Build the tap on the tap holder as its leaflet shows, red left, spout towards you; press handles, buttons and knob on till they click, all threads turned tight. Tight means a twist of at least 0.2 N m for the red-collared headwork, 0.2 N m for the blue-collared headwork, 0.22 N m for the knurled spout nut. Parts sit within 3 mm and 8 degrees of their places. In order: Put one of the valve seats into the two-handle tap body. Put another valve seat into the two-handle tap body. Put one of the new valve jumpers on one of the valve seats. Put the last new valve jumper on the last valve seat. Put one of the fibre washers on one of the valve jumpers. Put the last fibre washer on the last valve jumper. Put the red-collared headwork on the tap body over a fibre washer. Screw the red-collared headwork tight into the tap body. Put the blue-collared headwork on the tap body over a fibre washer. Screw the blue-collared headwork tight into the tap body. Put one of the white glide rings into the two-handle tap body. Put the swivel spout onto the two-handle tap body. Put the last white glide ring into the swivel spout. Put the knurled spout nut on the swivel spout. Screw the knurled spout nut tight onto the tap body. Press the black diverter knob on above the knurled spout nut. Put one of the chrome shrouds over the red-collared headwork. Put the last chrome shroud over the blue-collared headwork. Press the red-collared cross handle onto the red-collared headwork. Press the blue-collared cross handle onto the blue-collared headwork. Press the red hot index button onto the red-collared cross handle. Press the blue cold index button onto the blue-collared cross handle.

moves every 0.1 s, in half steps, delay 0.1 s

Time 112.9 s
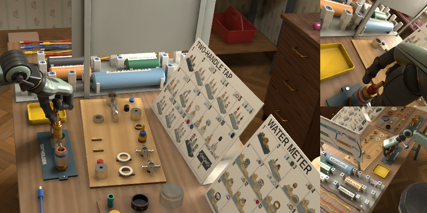C533 R436708544503600504566495575001t503541648i537568649m508554584r487550574e341671483

Rt514510499i493489496
hold
Rt514509498i494489496
Rt515510497i494489495
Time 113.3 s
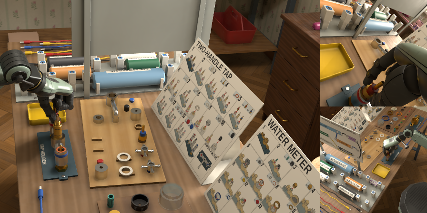C533 R436708544503600504566495575001t506541649i534568650m508554584r487550574e341671483

R500502500t515512496i493489494
Rt516513496i493488494
Rt515515495
Rt515516495i496486495
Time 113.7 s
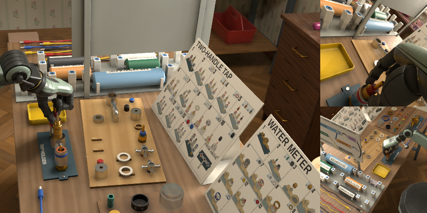C533 R436708544503600504566495575007t510537648i528572650m508554584r487550574e341671483

hold
Rt505500500i496501500
Rt503497500i498504500
Rt501496500i499505500
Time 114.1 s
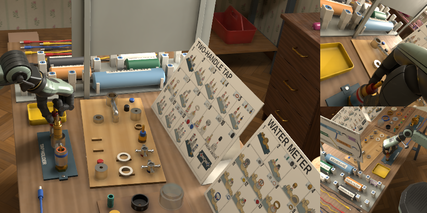C533 R437708544503600504566495575011t518535649i522575650m508554584r487550574e341671483

Rt497498500i504503500
Rt490501500i511499500
Rt485506500i515494500
Rt486509499i514491499
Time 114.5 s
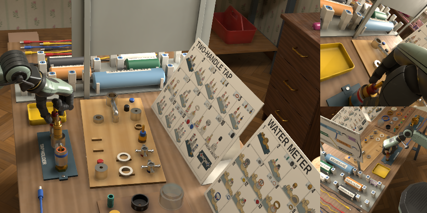C533 R436708544503600504566495575016t515531649i525579650m508554584r487550574e341671483

Rt493510499i506491499
Rt504512499i498488498
Rt511514499i492485496
Rt515510499
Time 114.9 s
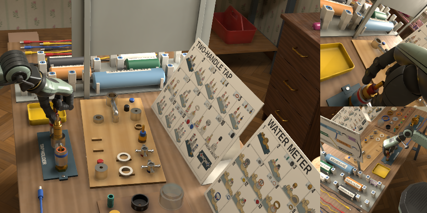C533 R436708544503600504566495575000t504542648i537567649m508554584r487550574e341671483

hold
Rt514510498i494490495
Rt513511498i493489495
Rt514512497i493489495
